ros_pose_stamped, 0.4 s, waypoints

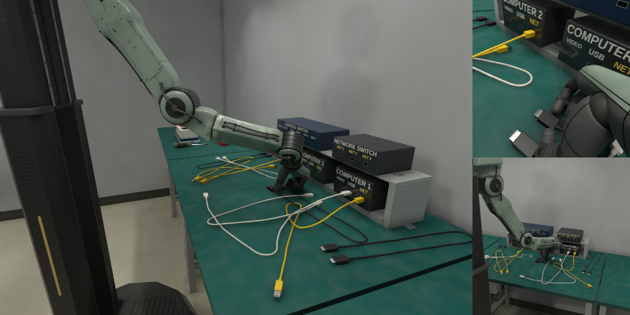R 627 63 798, -27 29 -92, 79 62 -3, 14, tips 22 33 129, 23 80 130, 8 53 89, -13 49 79. Base. Camera 392 -838 1211, 6 95 -30, 100 -7 -2
pose: {position: {x: 0.6274, y: 0.0629, z: 0.7977}, orientation: {x: -0.432, y: -0.879, z: -0.074, w: 0.189}}
gripper: {position: 0.0143}
thumb: {thumb_x: 0.0225, thumb_y: 0.0327, thumb_z: 0.1286}
index: {index_x: 0.0234, index_y: 0.0797, index_z: 0.1299}
middle: {middle_x: 0.0083, middle_y: 0.0526, middle_z: 0.0890}
ring: {ring_x: -0.0134, ring_y: 0.0487, ring_z: 0.0794}
base: {forward: 0.0000, left: 0.0000, turn_left: 0.000}

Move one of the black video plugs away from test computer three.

pose: {position: {x: 0.6262, y: 0.0635, z: 0.7947}, orientation: {x: -0.433, y: -0.878, z: -0.073, w: 0.191}}
gripper: {position: 0.0061}
thumb: {thumb_x: 0.0225, thumb_y: 0.0377, thumb_z: 0.1286}
index: {index_x: 0.0245, index_y: 0.0726, index_z: 0.1302}
middle: {middle_x: 0.0083, middle_y: 0.0526, middle_z: 0.0891}
ring: {ring_x: -0.0134, ring_y: 0.0487, ring_z: 0.0795}
